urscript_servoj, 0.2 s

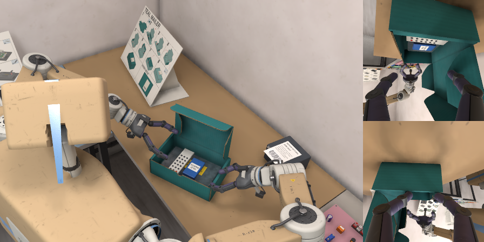R joints 98 38 -112 81 -32 47 -37, 446 -124 89, -14 78 -61, -98 -17 0, 46, tips 0 -31 146, 0 31 146. L joints 96 52 -109 124 -13 -9 -3, 423 73 137, 38 -80 -47, 90 43 -1, 108, tips 0 60 147, 0 -64 147. Torso joints 421. Base. Camera -194 -481 1019, 56 46 -68, 65 -76 3
servoj([1.7061, 0.6612, -1.9589, 1.4095, -0.5512, 0.8219, -0.6443]) # right
rq_move(162) # right
set_thumb([0.000, -0.031, 0.146]) # right
set_index([0.000, 0.031, 0.146]) # right
servoj([1.6715, 0.9085, -1.8963, 2.1606, -0.2261, -0.1504, -0.0569]) # left
rq_move(37) # left
set_thumb([0.000, 0.060, 0.147]) # left
set_index([0.000, -0.064, 0.147]) # left
set_torso([0.421])
set_base([0.000, 0.000, 0.0000])

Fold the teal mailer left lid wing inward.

servoj([1.6996, 0.6580, -1.9639, 1.4097, -0.5514, 0.8113, -0.6457]) # right
rq_move(158) # right
set_thumb([0.000, -0.033, 0.147]) # right
set_index([0.000, 0.032, 0.147]) # right
servoj([1.6632, 0.8439, -1.8791, 2.1481, -0.2300, -0.2604, -0.0012]) # left
rq_move(33) # left
set_thumb([0.000, 0.062, 0.147]) # left
set_base([0.000, 0.000, 0.0003])
